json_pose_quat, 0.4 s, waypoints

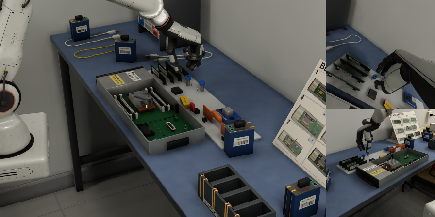R 686 234 973, 2 1 -100, 97 24 2, 30, tips 21 41 177, 34 92 178, 9 92 178, -14 57 94, -30 55 85. Base. Camera 286 -1494 1805, 16 86 -49, 98 -19 -2
{"arm": {"position": [0.686, 0.234, 0.973], "rotation": [0.005, 0.615, 0.788, 0.009], "gripper": 0.030, "thumb": [0.021, 0.041, 0.177], "index": [0.034, 0.092, 0.178], "middle": [0.009, 0.092, 0.178], "ring": [-0.014, 0.057, 0.094], "little": [-0.030, 0.055, 0.085]}, "base": [0.000, 0.000, 0.000]}

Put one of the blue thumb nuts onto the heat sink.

{"arm": {"position": [0.700, 0.238, 0.936], "rotation": [0.007, 0.619, 0.785, 0.018], "middle": [0.009, 0.092, 0.177]}}
